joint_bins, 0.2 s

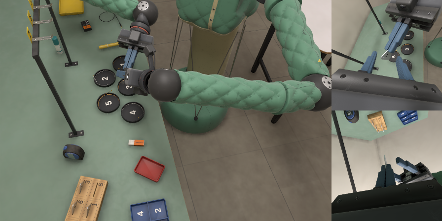R joints 95 42 -89 130 -156 77 -98, 750 -35 1171, 93 21 -31, -24 97 -5, 1. L joints 87 36 -73 93 132 -71 86, 779 -13 1175, -29 -77 -57, -61 60 -51, 50. Torso joints 644. Camera 1231 341 1853, -49 -23 -84, -48 88 4

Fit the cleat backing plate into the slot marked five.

128 128 128 128 128 128 128 0 136 118 123 116 128 101 124 77 128
